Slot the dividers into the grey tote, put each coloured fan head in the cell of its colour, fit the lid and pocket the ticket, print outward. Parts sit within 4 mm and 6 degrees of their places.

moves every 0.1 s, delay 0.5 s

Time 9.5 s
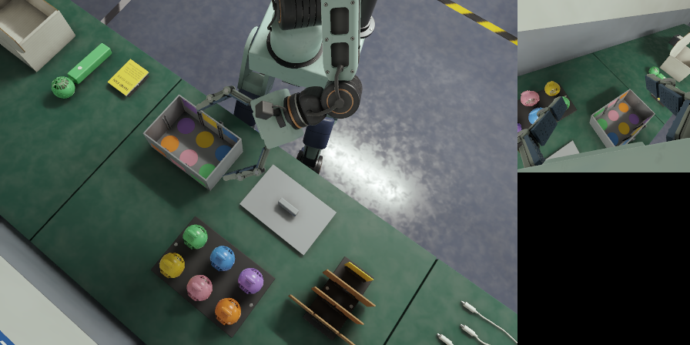C572 R476693329415551489465461585138e525598401

hold
B500501500
B500503500
B499507500
B498511500
B498514500
B498517500
B497520500
B497523500
B497526500
B496528501
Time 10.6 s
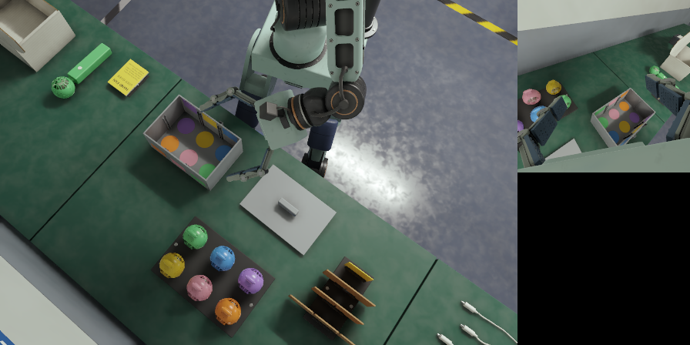C572 R479693328415551489465461585138e529598400

B496530501
B496533500
B496535500
B495536500
B495537500
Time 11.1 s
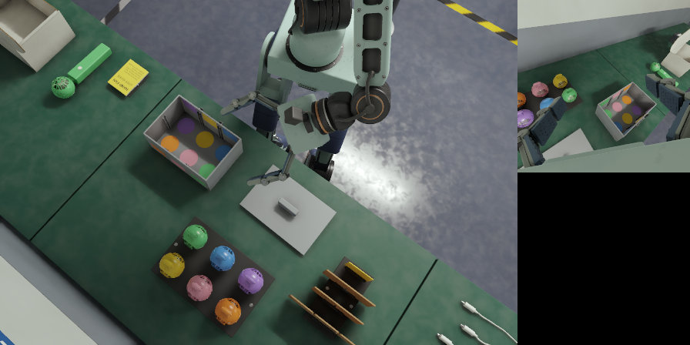C572 R491693325415551488465461585138e542598397

B495538500
B495538501
B494539501
B494539500
B495539500
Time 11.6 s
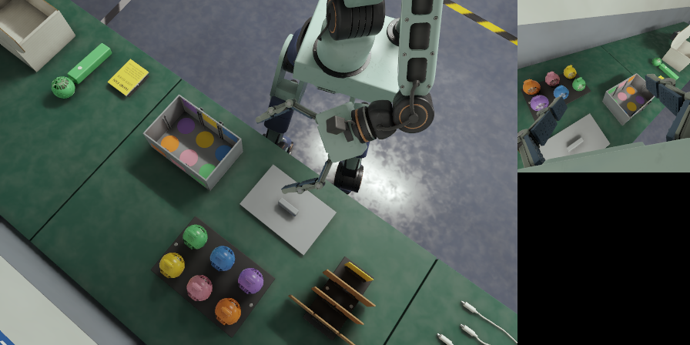C572 R510693321415551488465461585138e561598393

B495538500
B495537500
B495536500
B496535501
B496533501
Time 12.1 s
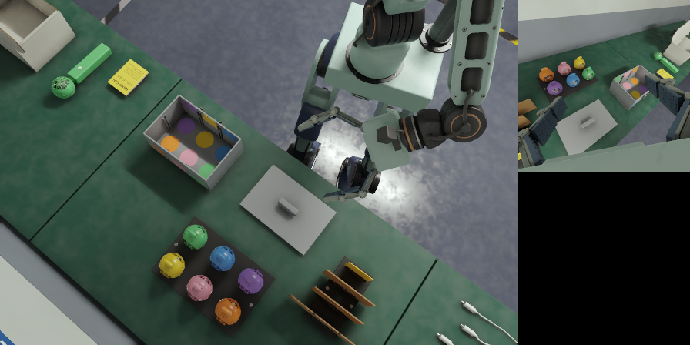C572 R529693317415551488465461585138e577598389

B496531500
B496529500
B496526500
B497524500
B497521500
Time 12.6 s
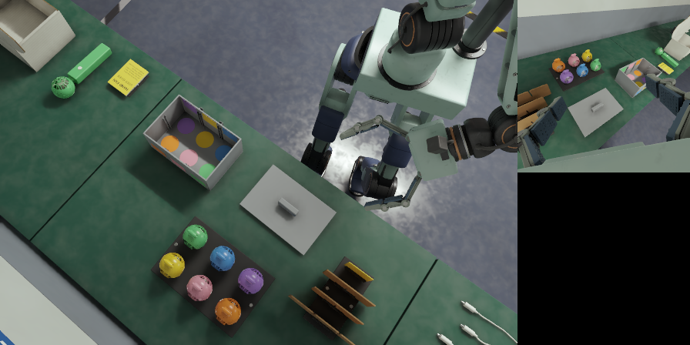C572 R551693312415551488465461585138e601598384

B498518500
B498514500
B499511500
B499508501
B499505501
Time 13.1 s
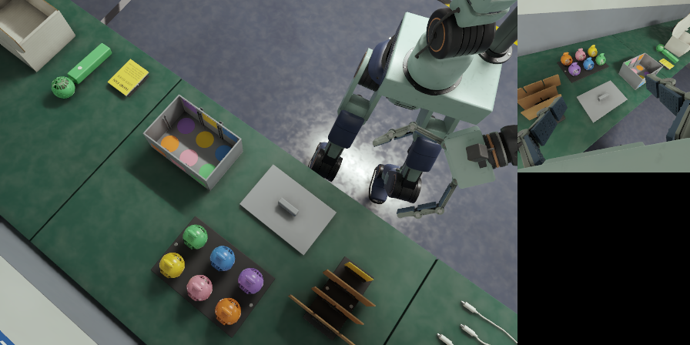C572 R565693309415551488465461585138e615598381

hold
hold
hold
hold
hold
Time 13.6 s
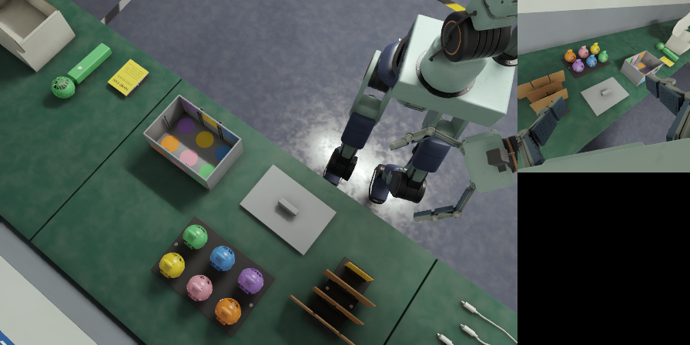C572 R572693308415551488465461585138e620598380

R500501500
R500506500e500506500
R500513500e500513500
R500519500e500519500
R500524500e501521497
R500526500e501521496
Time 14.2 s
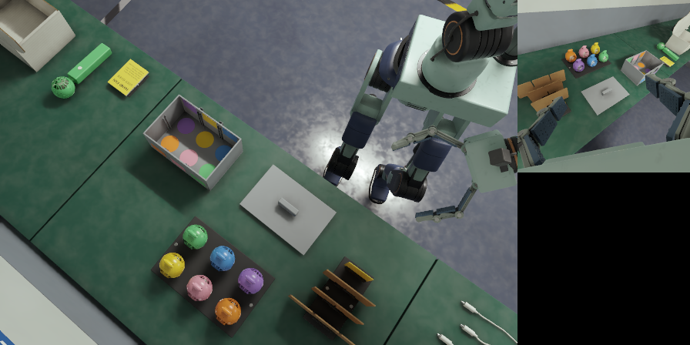C572 R572693308415551488465461585138e620598380

R500523500e500521498
R500520500e500520501
R500519500e500521502
R500520500e499521501
R500520500e499521500
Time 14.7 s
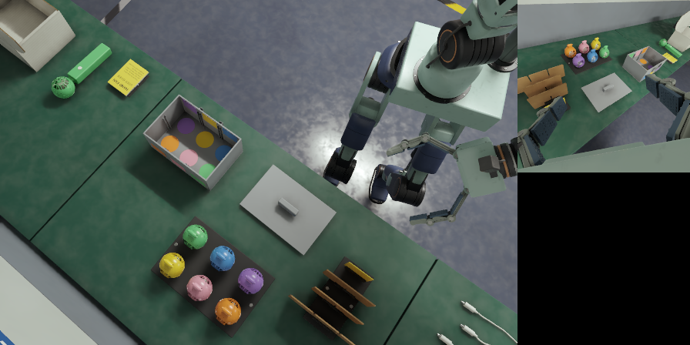C572 R572703308415551488465461585138e620606379

R500521500e500521500
R500521500e500521500
R500518500e500521503
R500511500e499517506
Re499509504
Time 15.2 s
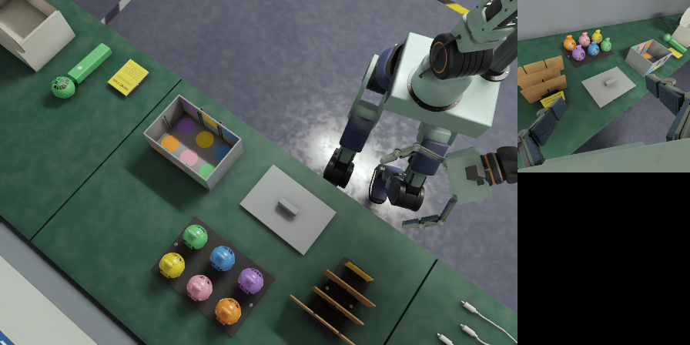C572 R572715308415551488465461585138e620619379

hold
R500501500
hold
hold
R499502489500495499460
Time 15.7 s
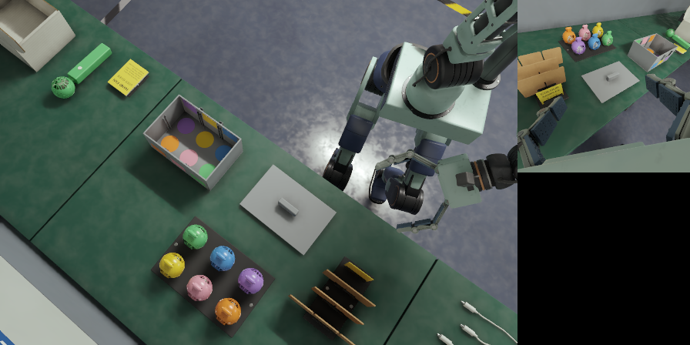C572 R572723308415551488465461585138e620628380

R498503478500490497460
R496504470500486496460
R496505466500483496460
R496506464500482496460
R497505463500482496460
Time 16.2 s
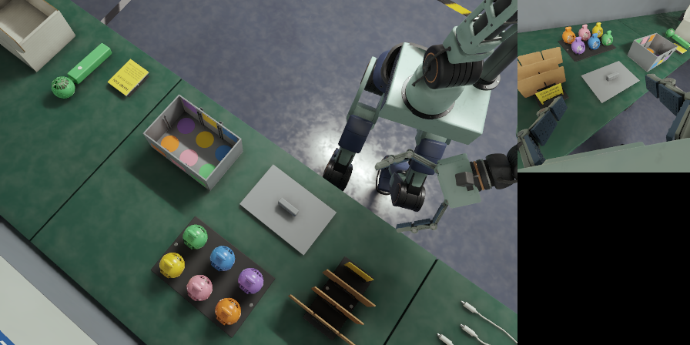C572 R572723306416552486462461584138e620628380

R496505463500482496460
R496505463500482495460
R496505463500482495465
R496505463500481495500
R496506464500482496500
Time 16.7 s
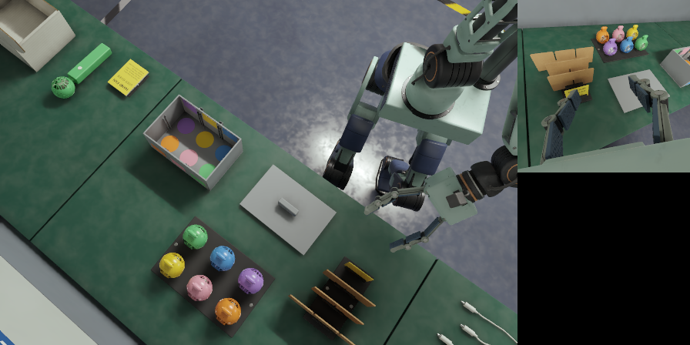C572 R570725290426557465439464571085e619628380

R496505464500482496500
R497505463500481495500
R496504464500482495500
R496504470500485496500
R498504476500488497500e477506488
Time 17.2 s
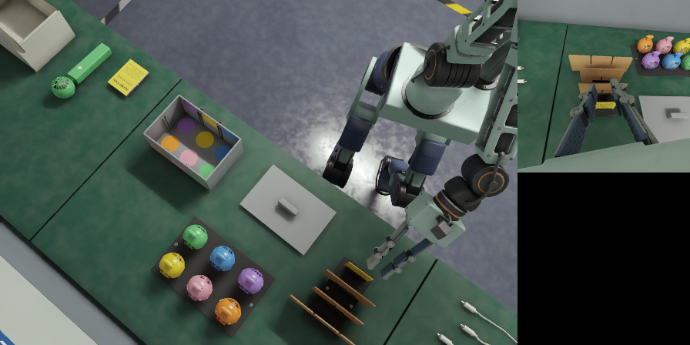C572 R567728268448563442415470543028e616629375

R499502479499489497500e469506493
R496501475499488497500e463509492
R496502468500484496500e459513486
R494503465500483495500
R492502464499482495500
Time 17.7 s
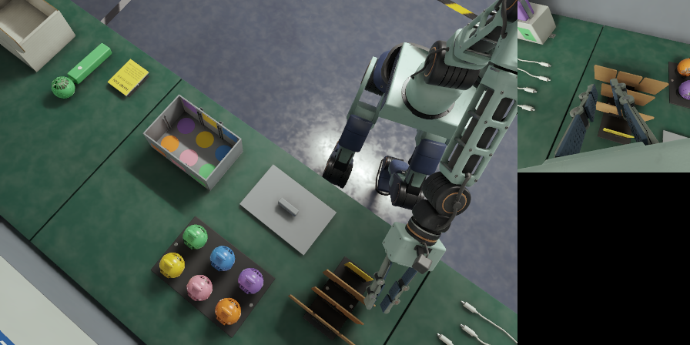C572 R565731252470567432405476518028e612632366

R488502467499482495500
R483503471500482495500
R478502484500482496500
R474500499499482496500
R472497511499483495500
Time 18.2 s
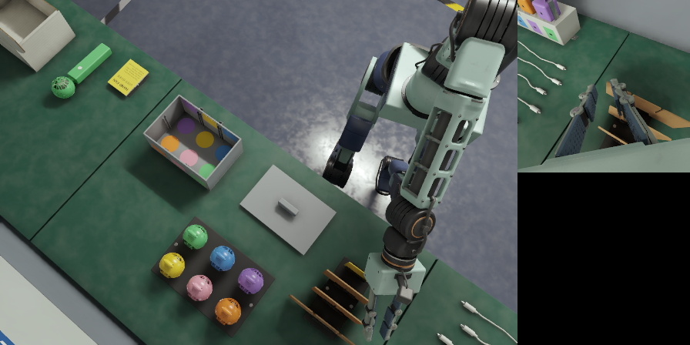C572 R562733234497568427402483488028e589640356

R474497517499483495500
R476497520499482495500
R476497522500482495500
R480503519500483496500
R486511515500483496500
